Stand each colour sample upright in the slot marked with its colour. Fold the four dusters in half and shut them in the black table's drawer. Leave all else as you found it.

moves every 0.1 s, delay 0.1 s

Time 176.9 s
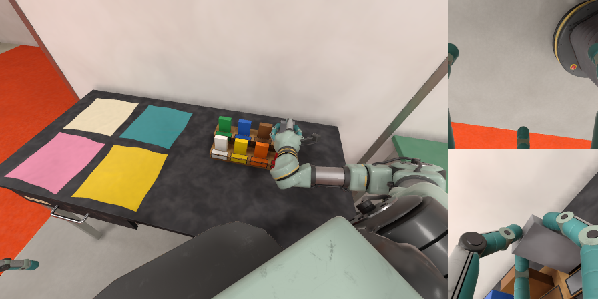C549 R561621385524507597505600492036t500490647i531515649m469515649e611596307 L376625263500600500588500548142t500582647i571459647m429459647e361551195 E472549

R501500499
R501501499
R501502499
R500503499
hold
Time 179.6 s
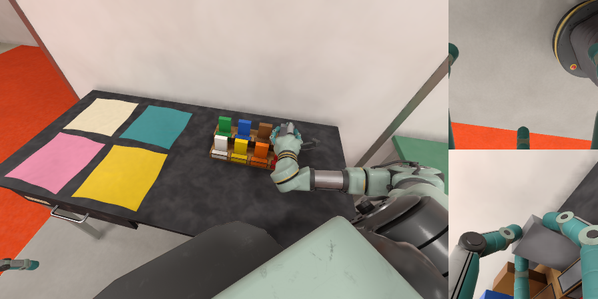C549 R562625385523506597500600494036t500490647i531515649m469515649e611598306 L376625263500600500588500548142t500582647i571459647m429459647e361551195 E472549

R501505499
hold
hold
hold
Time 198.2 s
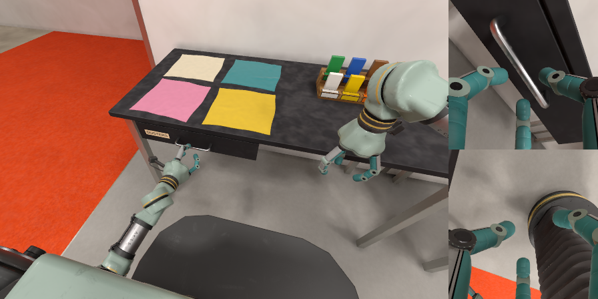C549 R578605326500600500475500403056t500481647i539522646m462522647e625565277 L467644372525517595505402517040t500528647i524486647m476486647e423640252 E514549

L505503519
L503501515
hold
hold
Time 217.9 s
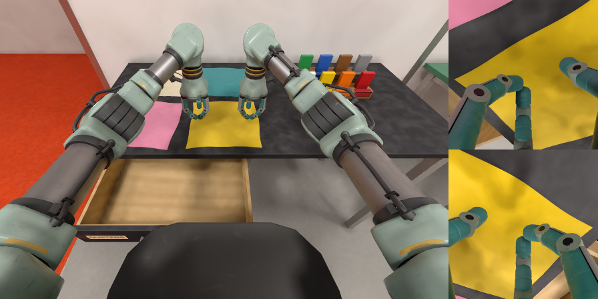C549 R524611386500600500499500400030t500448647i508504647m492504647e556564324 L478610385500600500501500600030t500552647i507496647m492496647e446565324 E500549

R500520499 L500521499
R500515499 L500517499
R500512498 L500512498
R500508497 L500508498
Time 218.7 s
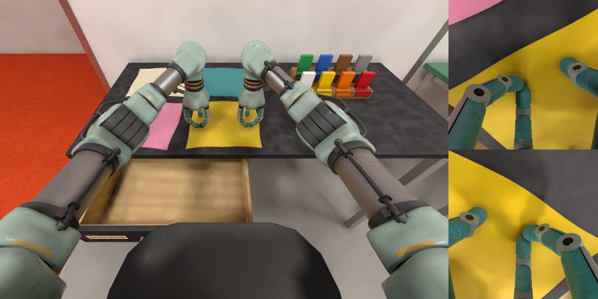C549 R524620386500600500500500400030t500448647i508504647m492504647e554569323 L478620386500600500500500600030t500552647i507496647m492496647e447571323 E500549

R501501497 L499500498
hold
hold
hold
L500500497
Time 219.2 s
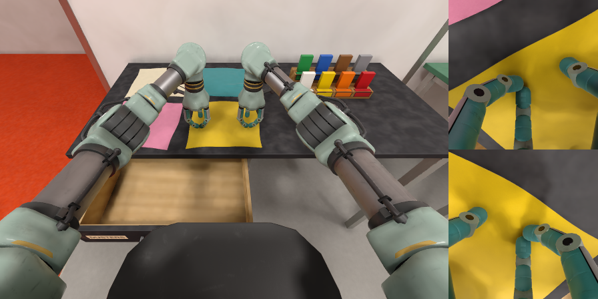C549 R524621387500600500500500400030t500448647i507504647m492504647e554570323 L478621386500600500500500600030t500552647i507496647m492496647e447571323 E500549

R500500498 L500501497
hold
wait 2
Lt500489500
Lt500482500
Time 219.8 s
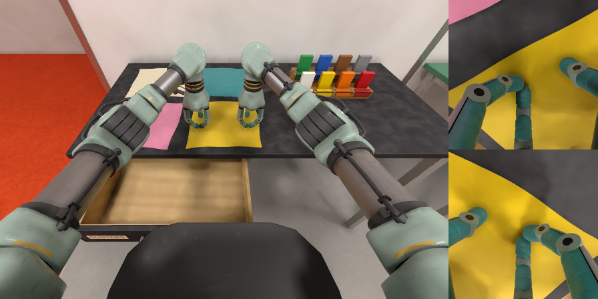C549 R524621387500600500500500400030t500448647i507504647m492504647e554569323 L478621386500600501500499600030t500552647i507496647m493496647e447571323 E500549

hold
hold
hold
hold
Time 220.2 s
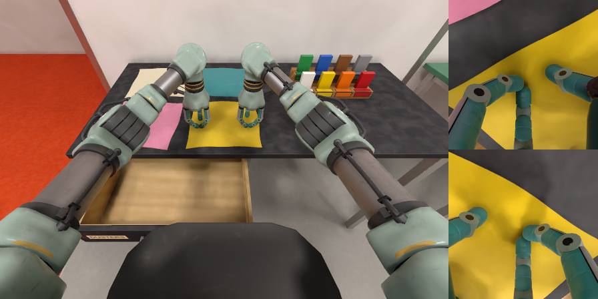C549 R524621387500600500500500400030t500448647i507504647m492504647e554569323 L478621386500600501500499600019t500535647i507496647m493496647e447571323 E500549

hold
hold
hold
Rt500518500
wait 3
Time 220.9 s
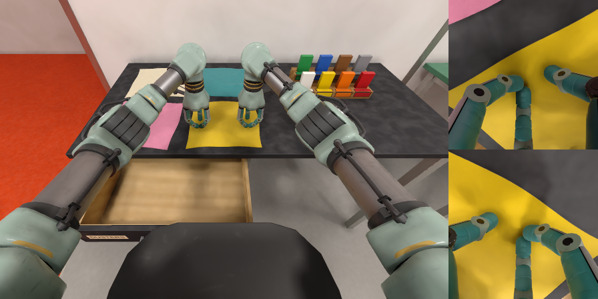C549 R524621387500600500500500400020t500463647i507504647m493504647e554569323 L478621386500600500500500600018t500534647i507496647m493496647e447571323 E500549

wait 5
Rt500505500i495497500m504497500 L499501498t500494500i495503500m505503500
R500501497 L499502498
Rt500505500m505497500 Lt500494500
Rt500505500i499500499m506497499 Lt500494500i494503499m501500499
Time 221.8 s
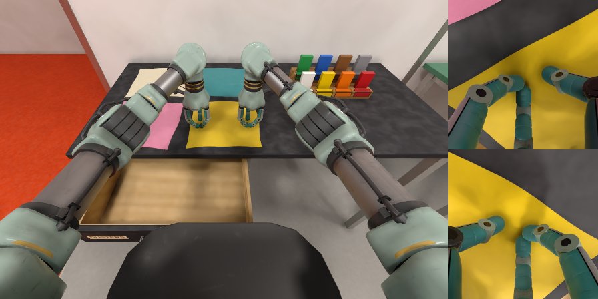C549 R524621387500600500500500400014t500469647i506503648m494503647e554569323 L478621386500600501500499600014t500530647i506497648m493497648e447571323 E500549

Rt500505500 Lt500494500i497501499
Rt500505500 Lt500494500
Rt500505500m504498499 Lt500494500m502500499
Rt500505500 Lt500494500
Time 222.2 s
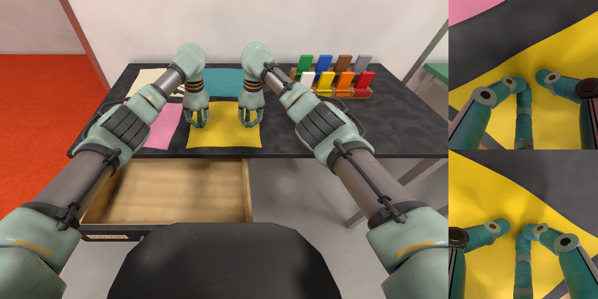C549 R524621387500600500500500400009t500475647i508503648m497502648e554569323 L478621386500600501500499600008t500523647i504497648m493497648e447571323 E500549

Rt500505500m502499499 Lt500494500i498501499
Rt500505500 Lt500494500
Rt500505500 Lt500494500
Rt500505500 Lt500494500
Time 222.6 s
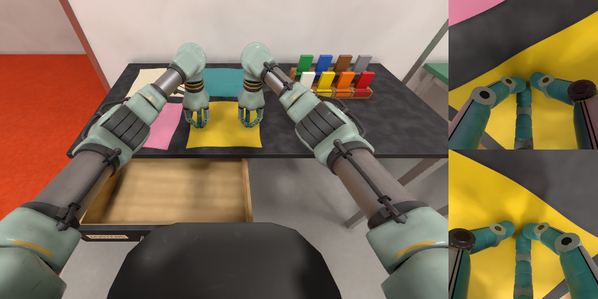C549 R524621387500600500500500400005t500481647i509503648m497502648e554569323 L478621386500600501500499600004t500516647i504497648m493497648e447571323 E500549

Rt500505500 Lt500494500
R501500499t500498500i508507498m486508498 L501501498t500504500i511494499m492494499
R501496499t500488500i517512498m476513497 L501496498t500514500i521488498m483489498
R503492499500497500500t500479500i527518497m471517496 L499493498499502500500t500522500i528485496m473483497
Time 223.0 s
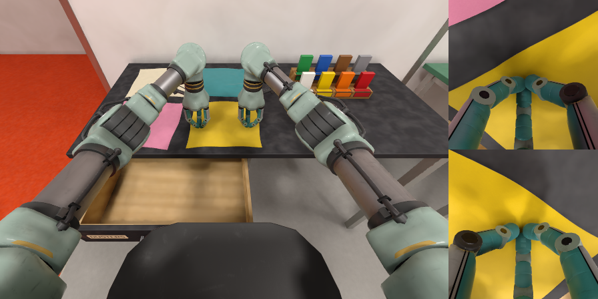C549 R524621387500600500500500400003t500486647i509504647m496503647e554569323 L478621386500600501500500600001t500511647i505497647m492496647e447571323 E500549

R506490498500492500500t500472500i529517498m470517498 L496490498500508499500t500527499i538479494m467480496
R510491498500485500500t500481500i517510500m483510501 L493492498500514499500t500523499i521488499m481489500
R512494498500480500500t500490499i507503501m492505502 L491494498500520500500t500512499i509495502m492496501
R514495499501477500500t500498500i500499502m499501502 L489496499500523500500i498501504m501501503
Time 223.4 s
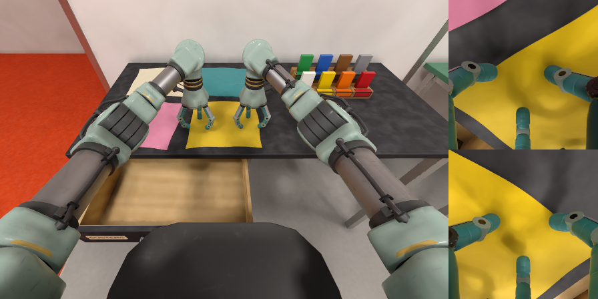C549 R525619387500600500507500400067t500460647i537522645m464521644e555568323 L477619386500600500507500600068t500538646i539478643m463478644e446570323 E500549

R515496499501476500500 L488496500500524500500
R515497499500477500500m501499501 L489496500500523500500t500499501
R514497499500480500500i499500500 L491496499500521500500
R511497499500483500500 L492496498500517500500i499500500
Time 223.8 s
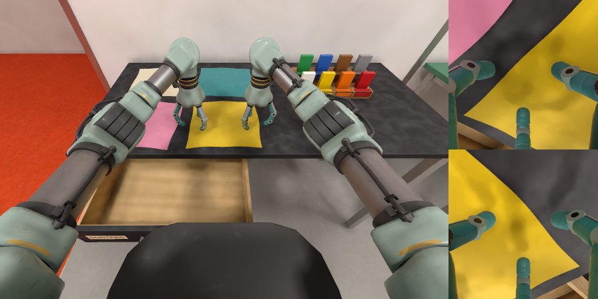C549 R530618387500600500533500405069t500458646i537521647m463522646e558569323 L474618387500600500532500595069t500543646i537479647m463479647e445570323 E500549

R509496499500487500500 L493497498501513500500
R506497498500490500500 L495497498500509500500
hold
L499498498500502500500
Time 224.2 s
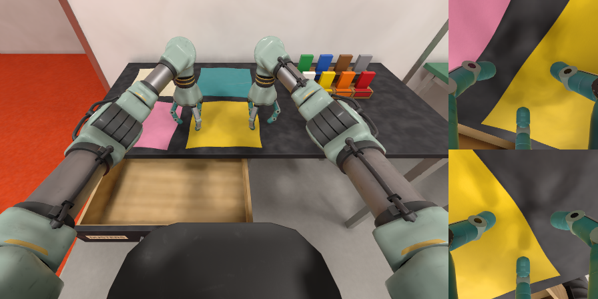C549 R533618388500600500548500412068t500458647i536521646m463521647e560569323 L471618387500600500548500588068t500542647i537479647m464479647e443570323 E500549

hold
hold
hold
hold
B504500501
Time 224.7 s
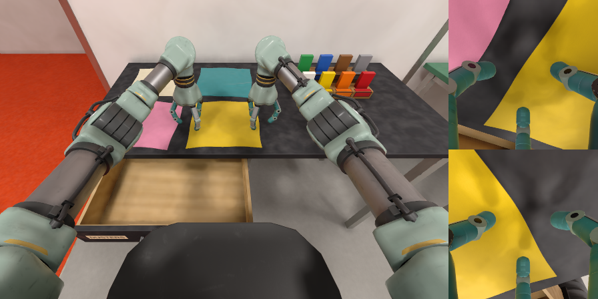C549 R534618388500600500550500413068t500458647i536521646m463521647e560569323 L471618387500600500550500587068t500542647i537479647m464479647e443570323 E500549

B509500502
B512500502
hold
hold
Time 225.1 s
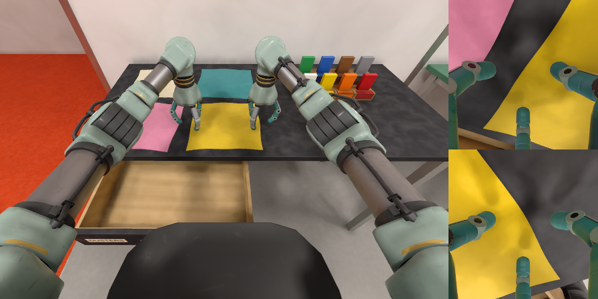C549 R534618388500600500550500413068t500458647i536521646m463521647e560569322 L471618387500600500550500587068t500542647i537479647m464479647e444570322 E500549

hold
hold
hold
hold
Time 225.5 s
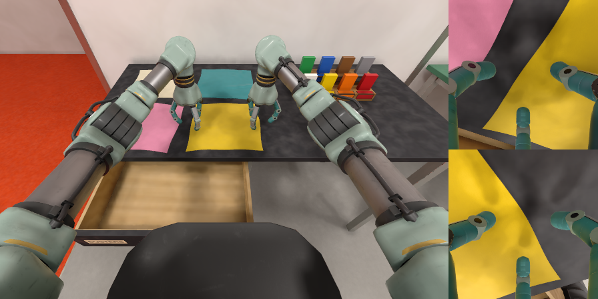C549 R534617388500600500550500413068t500458647i536521646m463521647e560569323 L471617387500600500550500587068t500542647i537479647m464479647e443570323 E500549

hold
hold
hold
hold
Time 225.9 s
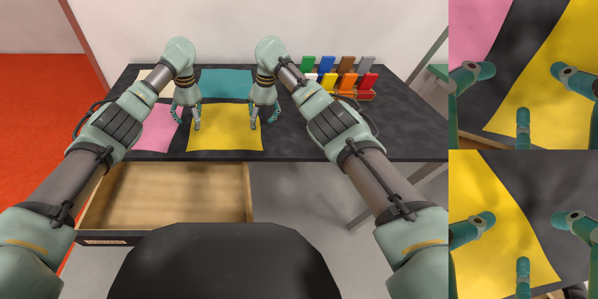C549 R533618388500600500550500413068t500458647i536521646m463521647e560569322 L471618387500600500550500587068t500542647i537479647m464479647e444570322 E500549

hold
hold
R501503499 L500503499
R502506500 L501506501500501500500
R502508500 L501508501
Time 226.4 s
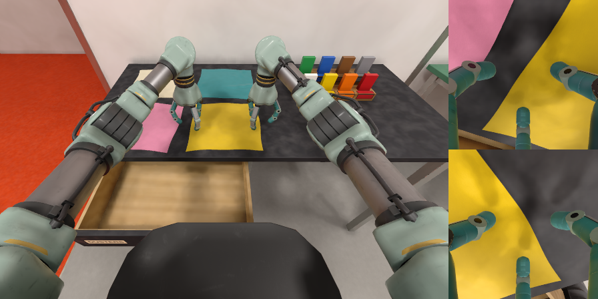C549 R534618388500600500550500413068t500458647i536521646m463521647e560569323 L471618387500600500550500587068t500542647i537479647m464479647e444570323 E500549

R501507499 L502506500
R500504498 L501504498
R500502497 L500502497
R500500497
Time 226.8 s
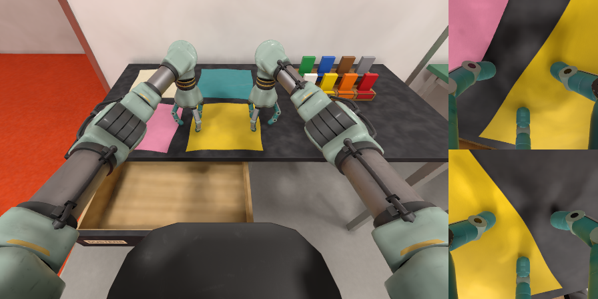C549 R534621389500600500550500413068t500458647i536521646m463521647e559569322 L472621388500600500550500586068t500542647i537479647m464479647e446570323 E500549

R500500497 L499500497
hold
hold
Rt500505500i496498500m504498500 L500500497t500494500i496503500m505502500
R499500497 L501500497
